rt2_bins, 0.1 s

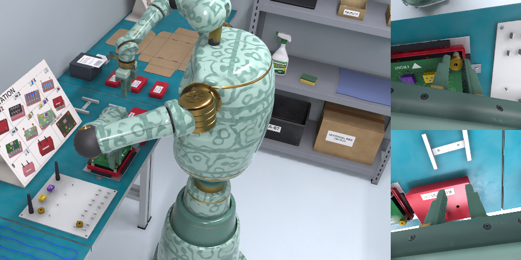R 413 -250 130, 0 -1 -100, -13 -99 1, 32. L 346 107 50, 0 0 -100, 45 89 0, 20. Base. Camera -62 1337 1226, 8 -79 -61, -98 -18 10

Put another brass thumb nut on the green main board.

0 128 128 128 128 128 128 181 128 128 128 127 129 82 229 128 128 128
